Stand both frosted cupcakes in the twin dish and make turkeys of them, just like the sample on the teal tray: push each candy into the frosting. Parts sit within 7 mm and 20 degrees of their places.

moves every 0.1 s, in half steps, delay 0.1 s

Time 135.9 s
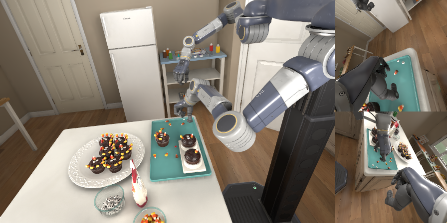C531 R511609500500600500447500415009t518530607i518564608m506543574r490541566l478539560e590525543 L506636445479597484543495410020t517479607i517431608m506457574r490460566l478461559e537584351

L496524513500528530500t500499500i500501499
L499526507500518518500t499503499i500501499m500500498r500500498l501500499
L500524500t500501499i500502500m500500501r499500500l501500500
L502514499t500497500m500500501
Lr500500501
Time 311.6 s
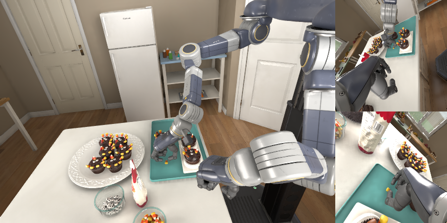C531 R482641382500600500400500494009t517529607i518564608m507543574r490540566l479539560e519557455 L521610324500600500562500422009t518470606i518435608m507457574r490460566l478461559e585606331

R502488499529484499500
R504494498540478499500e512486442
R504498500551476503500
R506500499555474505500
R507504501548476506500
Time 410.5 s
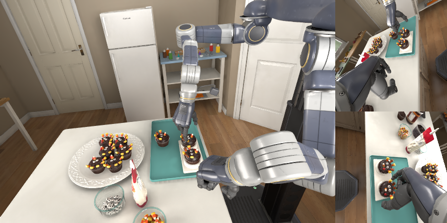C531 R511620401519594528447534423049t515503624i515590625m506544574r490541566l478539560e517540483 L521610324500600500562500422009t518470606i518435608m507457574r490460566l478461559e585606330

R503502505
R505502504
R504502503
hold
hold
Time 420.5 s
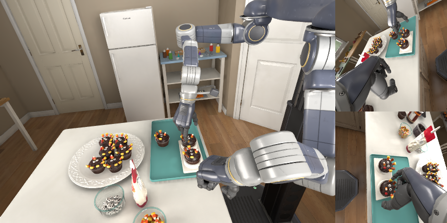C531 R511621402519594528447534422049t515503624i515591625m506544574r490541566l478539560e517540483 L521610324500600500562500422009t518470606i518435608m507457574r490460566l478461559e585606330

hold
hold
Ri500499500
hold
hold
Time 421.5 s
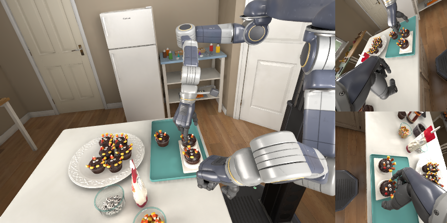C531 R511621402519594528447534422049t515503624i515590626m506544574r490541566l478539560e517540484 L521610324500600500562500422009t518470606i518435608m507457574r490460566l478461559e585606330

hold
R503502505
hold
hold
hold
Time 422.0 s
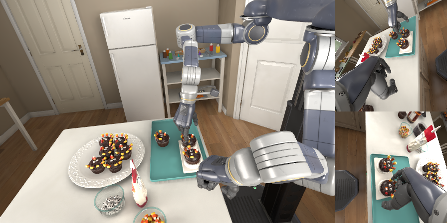C531 R512622403519594528447534422049t515503624i515590625m506544574r490541566l478539560e517540484 L521610324500600500562500422009t518470606i518435608m507457574r490460566l478461559e585606330

hold
hold
hold
hold
hold
hold
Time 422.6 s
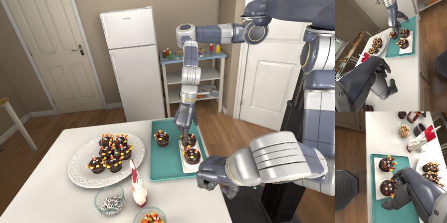C531 R512622403519594528447534422049t515503624i515590625m506544574r490541566l478539560e517540484 L521610324500600500562500422009t518470606i518435608m507457574r490460566l478461559e585606330

hold
Ri500500499
hold
hold
hold
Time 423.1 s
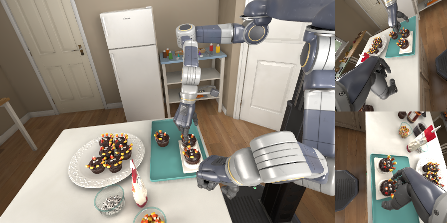C531 R512622403519594528447534422049t515503624i515590625m506544574r490541566l478539560e517540484 L521610324500600500562500422009t518470606i518435608m507457574r490460566l478461559e585606330

Ri500499501
hold
hold
Ri501499500
hold
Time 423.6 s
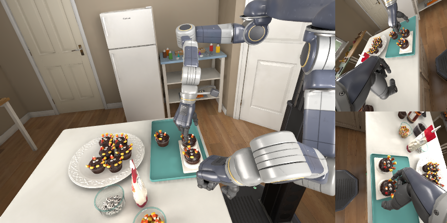C531 R512622403519594528447534422049t515503624i515590625m506544574r490541566l478539560e517540484 L521610324500600500562500422009t518470606i518435608m507457574r490460566l478461559e585606330

hold
hold
hold
hold
Ri499500501
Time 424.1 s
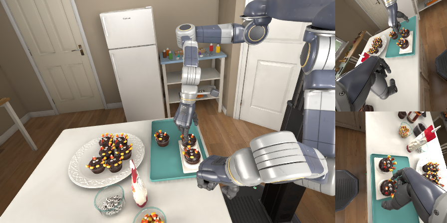C531 R512622403519594528447534422049t515503624i516590625m506544574r490541566l478539560e517540484 L521610324500600500562500422009t518470606i518435608m507457574r490460566l478461559e585606330

hold
hold
Ri500499500
hold
hold
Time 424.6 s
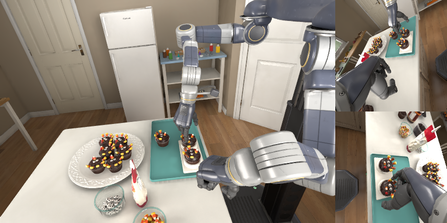C531 R512622403519594528447534422049t515503624i515590626m506544574r490541566l478539560e517540484 L521610324500600500562500422009t518470606i518435608m507457574r490460566l478461559e585606330

hold
hold
Ri500500499
hold
hold
hold
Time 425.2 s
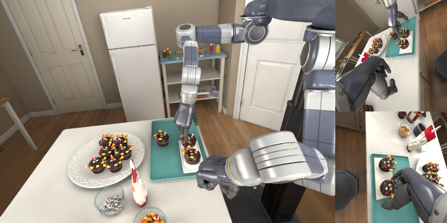C531 R512622403519594528447534422049t515503624i515590625m506544574r490541566l478539560e517540484 L521610324500600500562500422009t518470606i518435608m507457574r490460566l478461559e585606330

hold
hold
Ri501499501
hold
hold
hold
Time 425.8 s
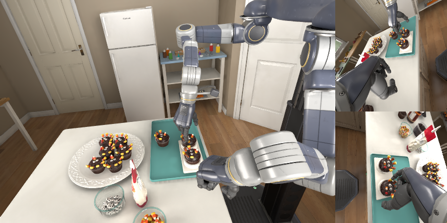C531 R512622403519594528447534422049t515503624i515590625m506544574r490541566l478539560e517540484 L521610324500600500562500422009t518470606i518435608m507457574r490460566l478461559e585606330

hold
hold
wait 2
Ri499499500
hold
hold
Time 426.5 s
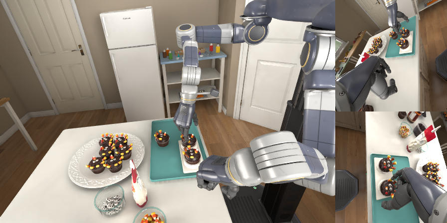C531 R512622403519594528447534422049t515503624i515590626m506544574r490541566l478539560e517540484 L521610324500600500562500422009t518470606i518435608m507457574r490460566l478461559e585606330

R503498501
R502494499
R498492496
R498490496i501500500
R500488496
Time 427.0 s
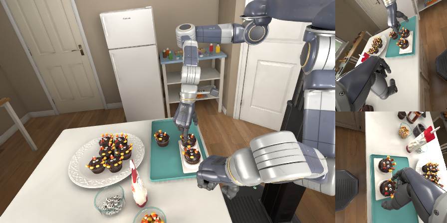C531 R511621402519594528447534423048t515503624i515589626m506544574r490541566l478539560e517540483 L521610324500600500562500422009t518470606i518435608m507457574r490460566l478461559e585606330

R500490496i500501500
hold
hold
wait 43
R499502507
R498506513
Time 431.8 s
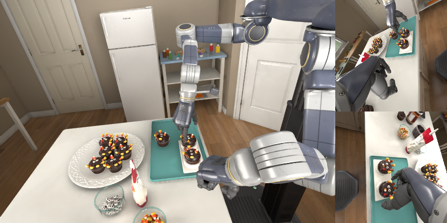C531 R511620401519594528447534423049t515503624i515590626m506544574r490541566l478539560e517540483 L521610324500600500562500422009t518470606i518435608m507457574r490460566l478461559e585606330

R500508513
R505506509
R507504505
R506502503
hold
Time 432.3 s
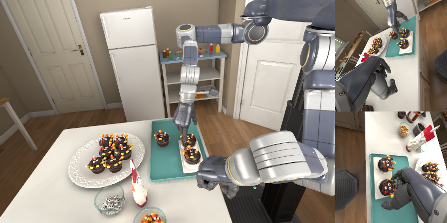C531 R511621403519594528447534422049t515503624i515590626m506544574r490541566l478539560e517540485 L521610324500600500562500422009t518470606i518435608m507457574r490460566l478461559e585606330

hold
hold
hold
hold
hold
hold
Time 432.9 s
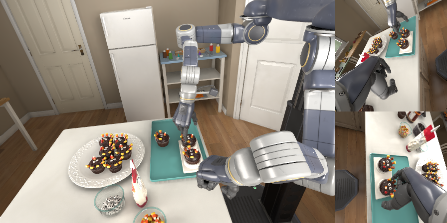C531 R511621403519594528447534423049t515503624i515590626m506544574r490541566l478539560e517540485 L521610324500600500562500422009t518470606i518435608m507457574r490460566l478461559e585606330

hold
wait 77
R503502501
hold
R504500500
R506498499
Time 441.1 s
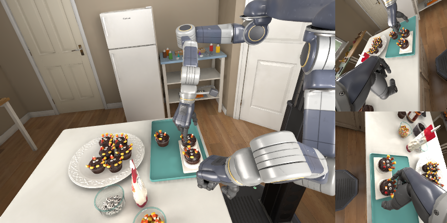C531 R511622403519594528447534423049t515503624i515590626m506544574r490541566l478539560e517541484 L521610324500600500562500422009t518470606i518435608m507457574r490460566l478461559e585606330

R508498498
R508498498
R508498498
R508498498
R508498498
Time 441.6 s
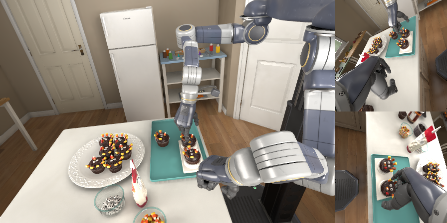C531 R513622402519594528447534423049t515503624i515590626m506544574r490541566l478539560e517541483 L521610324500600500562500422009t518470606i518435608m507457574r490460566l478461559e585606330

R508498498
R506500499
R506500499
hold
hold
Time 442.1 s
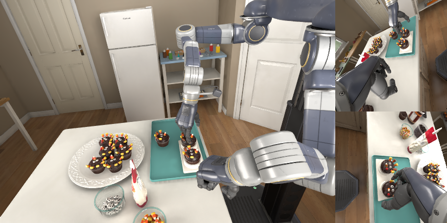C531 R514622401519594528447534423049t515503624i515590626m506544574r490541566l478539560e517541482 L521610324500600500562500422009t518470606i518435608m507457574r490460566l478461559e585606330

hold
hold
hold
R497488495498506501500t500502498i500496495
R492480489495512503500t501508492i501489484e500486496
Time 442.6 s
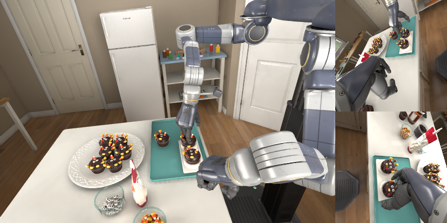C531 R514621401520594528447534423049t515503624i515590626m506544574r490541566l478539560e517541482 L521610324500600500562500422009t518470606i518435608m507457574r490460566l478461559e585606330

R490484489488526504500t501512483i501489483
R489496492481542507500i501491487
R488506495475556513500t500509489i501491495
R487512498473566517500t500510496i501490499
R491514496474570520500t501510499i501489500
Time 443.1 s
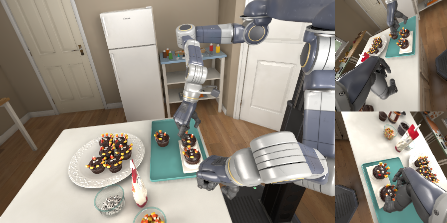C531 R510620397518598506420518443026t516518607i516573608m506544574r490541566l478539560e517543485 L521610324500600500562500422009t518470606i518435608m507457574r490460566l478461559e585606330

R494516497477570521500t501510499i500495500e501552477
R495514494482562521500t501504500i500499500e500550466
R497510495486550521500t500497499i501498499m500500499r500500499l501501499e500542462
R498506496492536515500t500497500i500497500m500500501r500500501l501500500
R500504500496524509500t500501500
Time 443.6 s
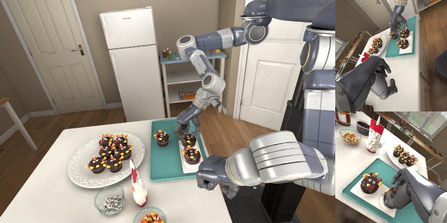C531 R507624394497599483400495493014t517526606i518566608m506544573r490541565l479539559e518555478 L521610324500600500562500422009t518470606i518435608m507457574r490460566l478461559e585606330

Ri500499500r500500501
Rt500504500
R501500502500500500500t500501499i500498499m501500500r500500499
Rt500502499i500496499m500500497r500500497l500501498
Rt500499500i500499500m500501500r500499500l500501500
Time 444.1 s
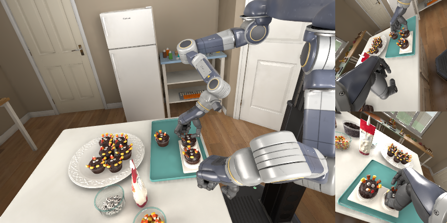C531 R507624394493598483400493501010t517528606i518564607m506543574r490540566l479539560e518557476 L521610324500600500562500422009t518470606i518435608m507457574r490460566l478461559e585606330

Rt500503499i500498499m500500499r500500499l500500499
Rt501501501i500502501m500500502r500500502l500500501
R502498504
Rt500500501r500500501
hold
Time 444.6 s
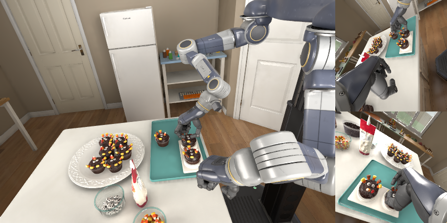C531 R507624394493598483400493501008t518530607i518564608m506543574r490540566l479539559e518557477 L521610324500600500562500422009t518470606i518435608m507457574r490460566l478461559e585606330

hold
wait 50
R501502502503502494500
R498508501509504486500
R497516504507504487500
R501520506505502493500
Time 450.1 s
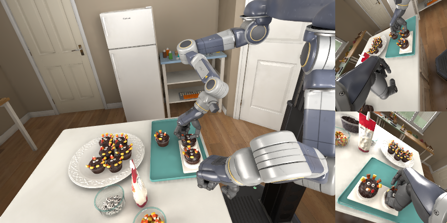C531 R506626394500599487400500503008t517530607i518564608m506543574r490540566l479539559e518557475 L521610324500600500562500422009t518470606i518435608m507457574r490460566l478461559e585606330

R505520506
R506516503
R504510503
R504502503
Re498494501
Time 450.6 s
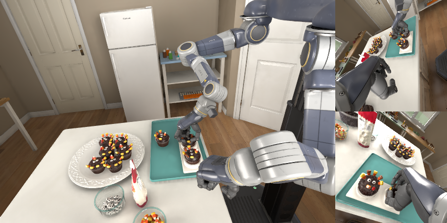C531 R507630395501599488400501503008t517530607i518564608m506543574r490540566l479539559e518559475 L521610324500600500562500422009t518470606i518435608m507457574r490460566l478461559e585606330

hold
hold
hold
hold
Rt500504500i500496500
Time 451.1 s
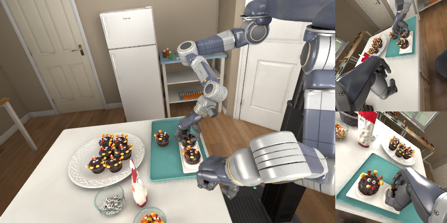C531 R507630395501599488400501503008t517530607i518564608m506543574r490540566l479539559e518559475 L521610324500600500562500422009t518470606i518435608m507457574r490460566l478461559e585606330

Rt500505500i500495500
Ri500495500
Ri501495500
R501500502i501495500
Rt500501500i501494500
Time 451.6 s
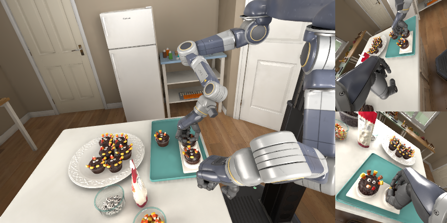C531 R507630395501599488400501503000t517535607i519557608m506543574r490540566l479539559e518559475 L521610324500600500562500422009t518470606i518435608m507457574r490460566l478461559e585606330

Rt500502500i500494500
Rt500503500
R501498502t500503500i500497499
R501496502t500504500
R500492500t500504499
